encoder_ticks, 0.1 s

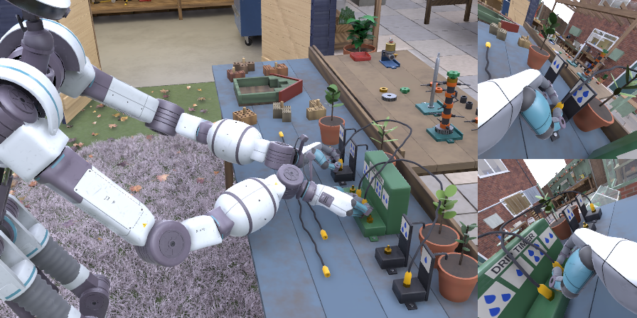R joints 59 4 -41 67 -37 -62 146, 965 -31 54, 85 27 -46, 30 -95 0, 1, tips 27 42 133, 27 71 136, 9 56 78. L joints 66 28 -58 75 -16 -62 156, 961 230 51, 84 -23 -49, -26 -97 2, 1, tips 27 -42 133, 29 -71 136, 9 -56 79. Torso joints 482. Base. Camera 468 -1301 954, 8 87 -48, 99 -11 -4
2721,2099,1577,2810,1624,1343,3711,1,27,42,133,27,71,136,9,56,78,2797,2371,1392,2902,1865,1337,3820,1,27,-42,133,29,-71,136,9,-56,79,482,0,0,2048

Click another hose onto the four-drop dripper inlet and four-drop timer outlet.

2720,2099,1579,2819,1627,1337,3704,0,28,42,133,28,71,136,9,56,78,2798,2373,1395,2911,1869,1331,3813,0,26,-41,133,28,-71,136,9,-56,79,481,0,0,2048
